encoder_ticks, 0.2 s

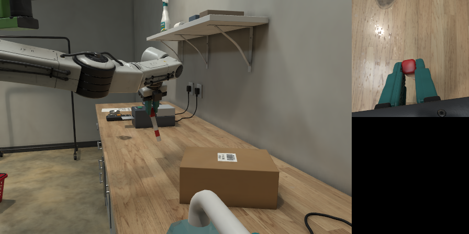R joints -49 76 -69 45 -94 70 -61, 436 716 170, -34 41 -85, 54 82 18, 19. Torso joints 510. Camera 1070 -243 361, -47 86 -19, 88 48 0
1490,2914,1267,2565,977,2843,1349,19,510

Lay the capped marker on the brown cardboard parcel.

1541,2926,1256,2624,936,2893,1287,0,509
